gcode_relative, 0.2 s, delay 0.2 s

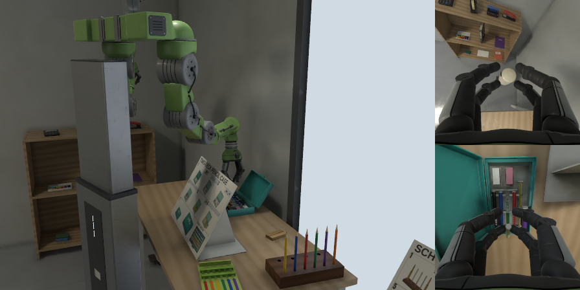R 504 -58 889, -7 -15 -99, -92 40 0, 16, tips 19 -16 147, 18 16 147, -18 11 148, -18 -11 148. L 379 621 1322, 42 61 -67, 90 -35 25, 25, tips 18 21 147, 18 -20 147, -18 -20 147, -18 20 147. Base. Camera -743 -1280 1489, 66 71 -24, 73 -68 0

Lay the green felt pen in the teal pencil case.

T1 G91 G1 X-5.6 Y-11.2 Z-25.0 A-2.2 B0.7 C0.0 S16.0
T2 G91 G1 X0.0 Y0.0 Z0.0 A0.0 B0.0 C0.0 S25.1
